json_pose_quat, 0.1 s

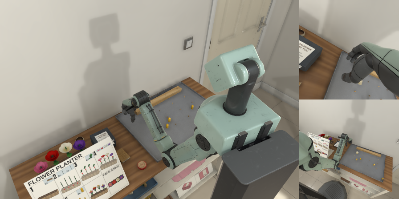R 647 139 151, 0 1 -100, 100 9 0, 57, tips 19 18 149, 31 94 150, 9 94 150, -13 49 80. Base. Camera -337 438 1215, 68 -30 -67, -41 -91 -1
{"arm": {"position": [0.647, 0.139, 0.151], "rotation": [0.003, -0.673, -0.740, -0.001], "gripper": 0.057, "thumb": [0.019, 0.018, 0.149], "index": [0.031, 0.094, 0.150], "middle": [0.009, 0.094, 0.150], "ring": [-0.013, 0.049, 0.080]}, "base": [0.000, 0.000, 0.000]}

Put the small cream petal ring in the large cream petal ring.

{"arm": {"position": [0.656, 0.081, 0.129], "rotation": [0.000, -0.706, -0.708, 0.002], "thumb": [0.020, 0.018, 0.149], "ring": [-0.013, 0.049, 0.079]}, "base": [0.000, 0.000, -0.001]}
